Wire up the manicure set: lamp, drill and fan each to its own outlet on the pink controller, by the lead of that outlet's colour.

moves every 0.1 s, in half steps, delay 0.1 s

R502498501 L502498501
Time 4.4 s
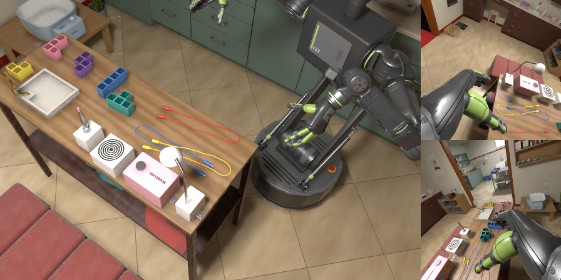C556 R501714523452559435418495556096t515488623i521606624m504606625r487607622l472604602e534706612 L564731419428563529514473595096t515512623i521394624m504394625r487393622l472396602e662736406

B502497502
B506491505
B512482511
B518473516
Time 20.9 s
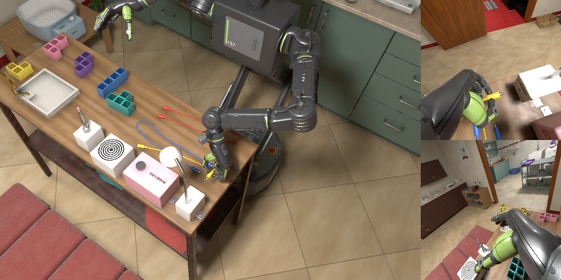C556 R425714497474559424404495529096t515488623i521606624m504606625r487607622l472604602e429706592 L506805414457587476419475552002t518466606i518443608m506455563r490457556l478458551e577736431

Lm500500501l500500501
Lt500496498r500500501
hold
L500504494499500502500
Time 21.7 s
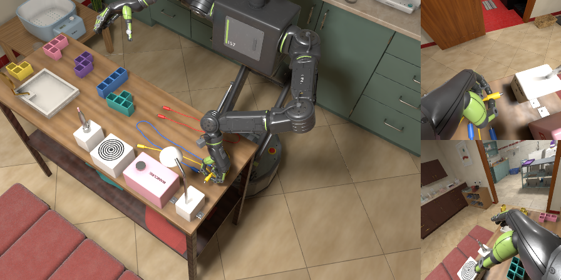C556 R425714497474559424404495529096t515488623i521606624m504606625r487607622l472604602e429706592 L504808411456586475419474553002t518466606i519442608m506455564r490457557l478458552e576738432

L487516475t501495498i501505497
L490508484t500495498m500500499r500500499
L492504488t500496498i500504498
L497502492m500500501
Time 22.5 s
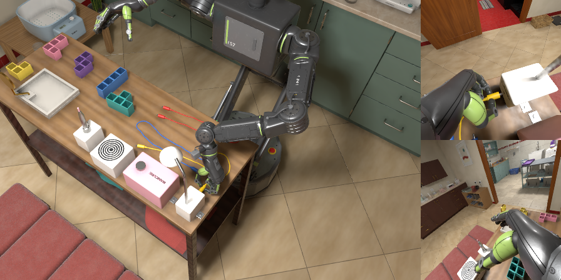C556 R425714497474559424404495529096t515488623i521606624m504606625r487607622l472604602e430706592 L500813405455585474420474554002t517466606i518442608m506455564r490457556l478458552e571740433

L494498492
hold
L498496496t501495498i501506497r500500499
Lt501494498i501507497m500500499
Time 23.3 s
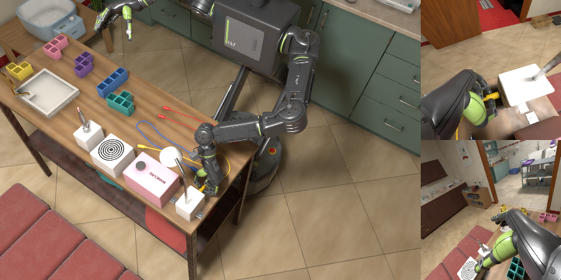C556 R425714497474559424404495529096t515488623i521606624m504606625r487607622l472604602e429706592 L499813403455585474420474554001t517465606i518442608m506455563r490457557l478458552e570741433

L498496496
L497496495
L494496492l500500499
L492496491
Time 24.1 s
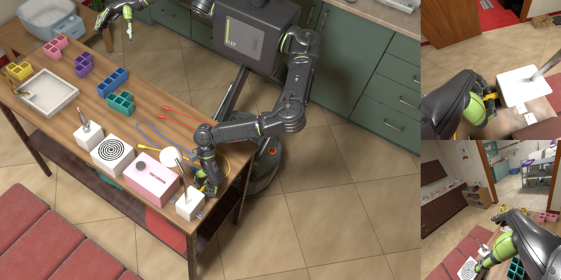C556 R425714498474559424404495529096t515488623i521606624m504606625r487607622l472604602e429706592 L498813402455585474420474554001t516465605i518442608m506455563r490457556l478458551e569741433

hold
hold
L497496497
L502496501
L505496504
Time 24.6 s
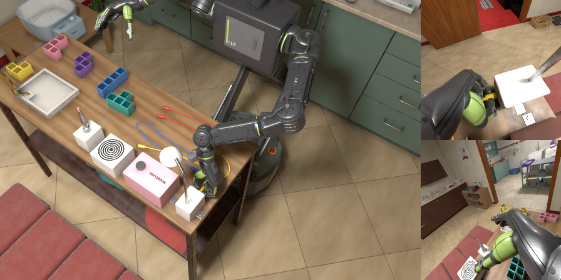C556 R425714498474559424404495529096t515488623i521606624m504606625r487607622l472604602e429706592 L497813402455585474420474554001t516465605i518442608m506455563r490457556l478458551e569741434

L506496508
hold
hold
hold
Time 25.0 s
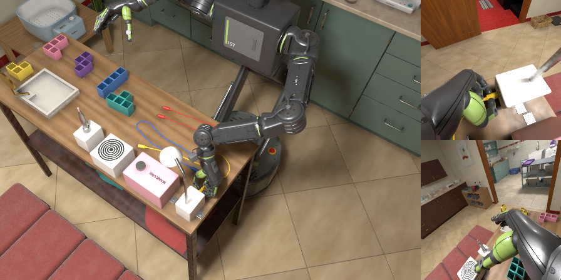C556 R425714497474559424404495529096t515488623i521606624m504606625r487607622l472604602e429706592 L498813402454585474420474554001t518465606i518442608m506455563r490457556l478458551e570741433

hold
L503496503t502488494i503513493
Lt501496498i501505498
Lt500501500i500499500
L503494503t500504501i500497499
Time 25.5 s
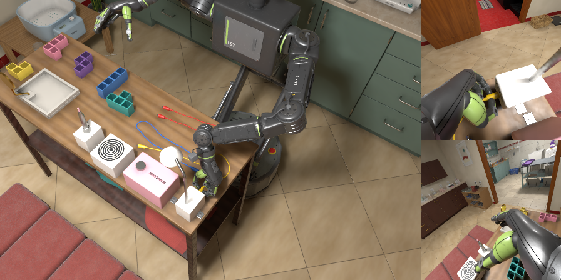C556 R425714497474559424404495529096t515488623i521606624m504606625r487607622l472604602e429706592 L498813402455585474420474554001t518465606i518442608m506455563r490457556l478458551e570741433

L503492503t500505501i500495499
L503490503t499510501i499489499m500501505r500501502l501501504
L509486508t499507501m500500506r500502506l500501503
L517478517t499504500i499494500m500500506r500502506l501502506
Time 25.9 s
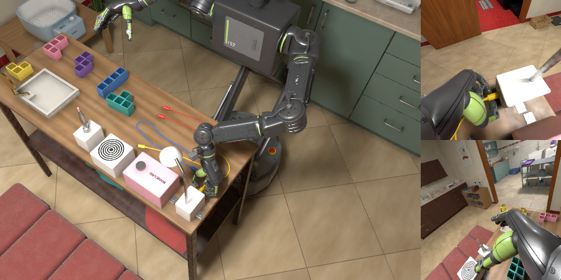C556 R425714497474559424404495529096t515488623i521606624m504606625r487607622l472604602e430706592 L498812403454585474420474554010t518471607i518436608m506456564r490457557l478459551e570740433

L529460536498504499500t500500499i500499500m500500506r500501503l500500503
L540446554500512497500i500501500m500501505r500500502l500500503
L538440560498522496500r500500502l500500502
L522444559498530496500
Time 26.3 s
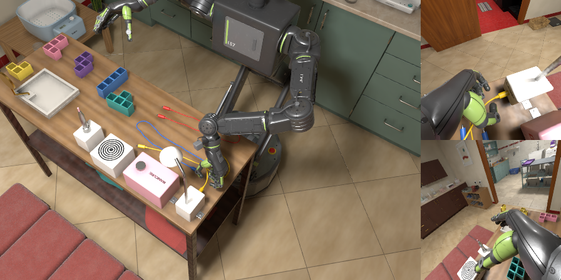C556 R425714497474559424404495529096t515488623i521606624m504606625r487607622l472604602e430706592 L503804410454585476422475558016t517475606i517431608m506456572r490459562l478460557e577735432

L483458549497534495500m500500501r500500502
L447472539495536496500r500500502l501500501
L424482529495538496500
L418486524495536496500
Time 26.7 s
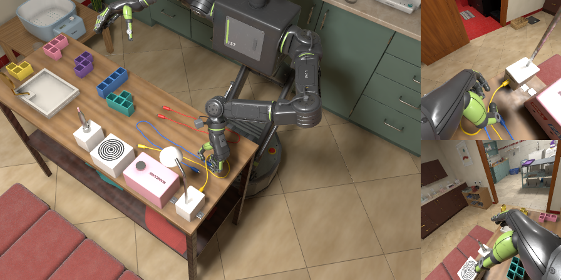C556 R425714497474559424404495529096t515488623i521606624m504606625r487607622l472604602e430706592 L500795421452586485438479575016t517475606i517431608m506457574r490459565l478460558e578729432

L419488522494536498500l500501501
L421492526496536499500
L426498533496536499500
L429506541496536499500
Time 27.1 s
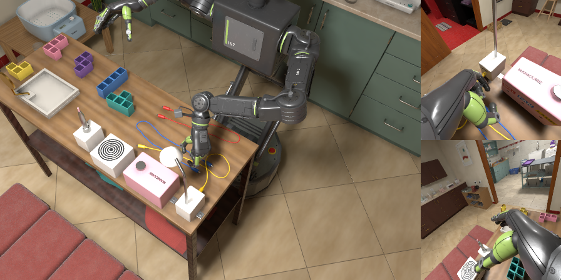C556 R425714497474559424404495529096t515488623i521606624m504606625r487607622l472604602e429706592 L484794425452587494457483588016t517475606i517431608m506457574r490459566l479461559e567729434

L437514551494536500500
L443522556494536500500e457506518
L447526560494536500500e460512518
L449524559494536500500e463516518
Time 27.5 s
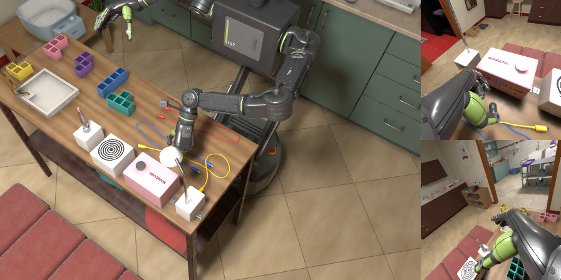C556 R425714497474559424404495529096t515488623i521606624m504606625r487607622l472604602e430706592 L468797437453588505485487598016t517475606i517431608m506457574r490459566l479461560e557730438

L454522555494534500500e466516518
L459520549496528502500
L469516539496522502500
L479510527497516500500
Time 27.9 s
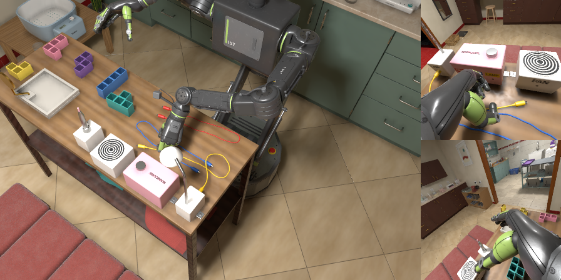C556 R425714497474559424404495529096t515488623i521606624m504606625r487607622l472604602e429706592 L457802449455588513509490599016t517475606i517431608m506457574r490459566l479461560e549733442

L490504515
L499500504502502501500
hold
hold
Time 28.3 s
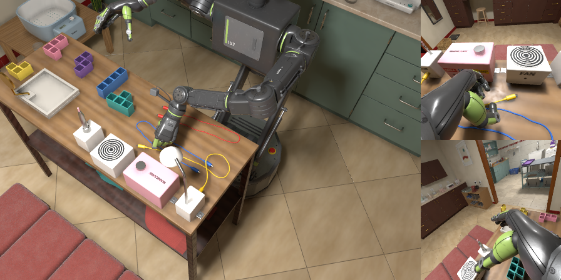C556 R425714497474559424404495529096t515488623i521606624m504606625r487607622l472604602e429706592 L453804453456588515517491598016t517475606i517431608m506457574r490459566l479461560e547735444

L490506502499502502500
L478516504499504502500
L462528507499504502500
L455534506499504502500e465546528
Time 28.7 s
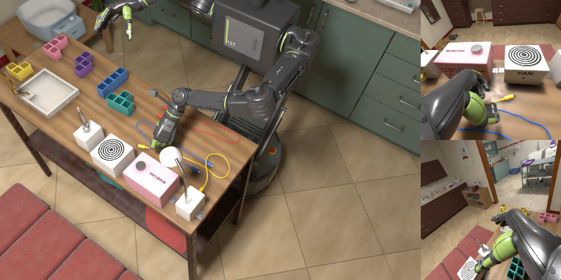C556 R425714497474559424404495529096t515488623i521606624m504606625r487607622l472604602e429706592 L451806453456588516518491598016t517475606i517431608m506457574r490459566l479461560e545736445

L457544507499504502500e472566529
L466548505e481574528
L479540503500502503500e491564522
L492532501e497552516
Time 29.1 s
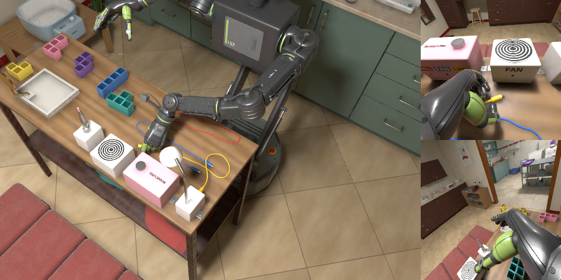C556 R425714497474559424404495529096t515488623i521606624m504606625r487607622l472604602e430706592 L442814454456588517521492597016t517475606i517431608m506457574r490459566l479461560e539748451

L499520502e502536510
L502514501e501528508
hold
L503500500
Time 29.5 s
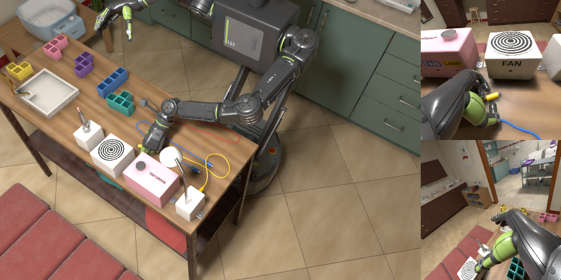C556 R425714497474559424404495529096t515488623i521606624m504606625r487607622l472604602e430706592 L440820455455588517522492597016t517475606i517431608m506457574r490459566l479461560e539757453

hold
L503498500
hold
hold
L502500501
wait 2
Lt500495500i500505500
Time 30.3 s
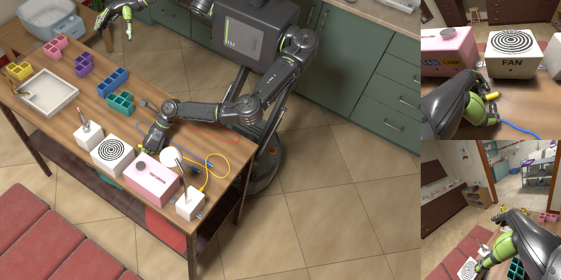C556 R425714497474559424404495529096t515488623i521606624m504606625r487607622l472604602e429706592 L440821454455588517521492597016t517475606i517431607m506457574r490459566l479461560e539758453

hold
hold
Li500504500
Lt500499500i500504500
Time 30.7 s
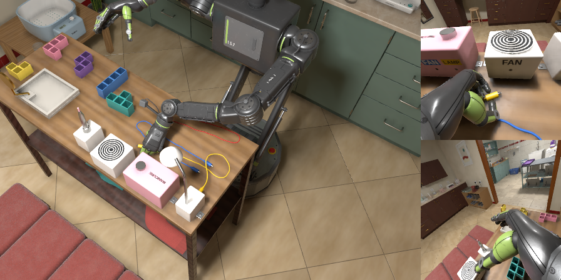C556 R425714497474559424404495529096t515488623i521606624m504606625r487607622l472604602e429706592 L440822455455588517521492597009t517470606i518436607m506457574r490459566l479461560e539758453

Lt500499500i500504500
Lt500497500i500505500
Lt500496500
Li500505500
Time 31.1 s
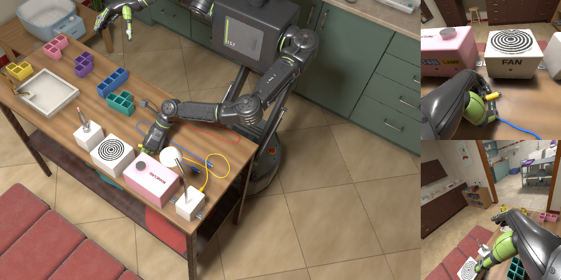C556 R425714497474559424404495529096t515488623i521606624m504606625r487607622l472604602e429706592 L440822455455588517521492597004t517468606i518441608m506457574r490459566l479461560e539758453

Lt500500499i500501500
Lt501497498i501504498m500500498r500500499l500500499
L503498500t501494496i501506496m500500497r500500497l501500497
Lt501492496i501507495m500500497
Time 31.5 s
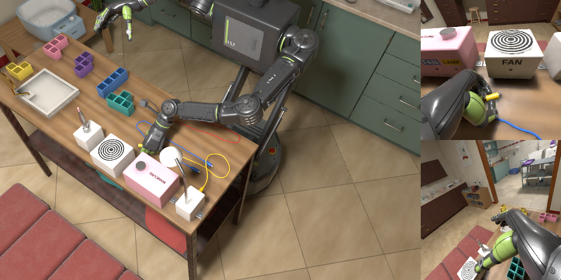C556 R425714497474559424404495529096t515488623i521606624m504606625r487607622l472604602e429706592 L440822455455588517521492597002t518467606i518442608m506457573r490459565l478461559e539758453

Lt501492497i502508496m500500497r500500497l501499497
Lm500500497r500500497l501499497
Lt500495498i501506498m500500497
Lt500497499i500504499m500500497r500500497l500500498
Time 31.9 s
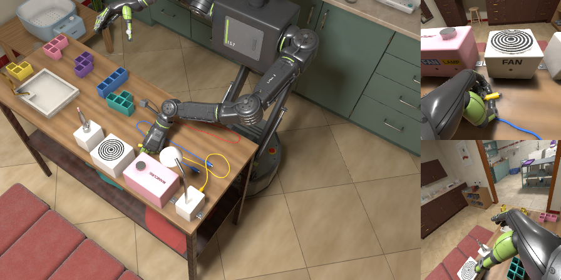C556 R425714497474559424404495529096t515488623i521606624m504606625r487607622l472604602e429706592 L440822455455588517521492597001t518466606i520443607m507457569r491459561l479460555e539758453

L503496500m500500497r499500497l500500498
L503490500i500504498m500500497
L502480501500498500500r499499498l500499499e499504502
L502458501504484498500e495504506
